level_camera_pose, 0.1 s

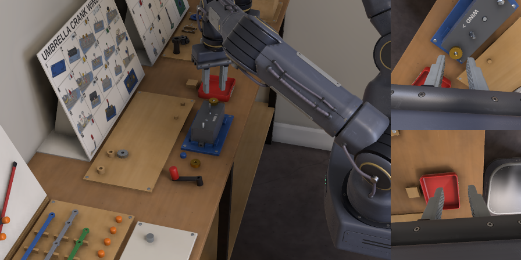R 128 901 1604, 0 100 0, 97 0 -26, 38. L 61 904 1418, 0 100 0, -94 0 -34, 33. Base. Camera 1010, 1 59 81, 100 -1 0
R532725651500600500597500474038 L515726604500600500406500466033 B500500500

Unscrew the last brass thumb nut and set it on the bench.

L515730604500600500406500466033
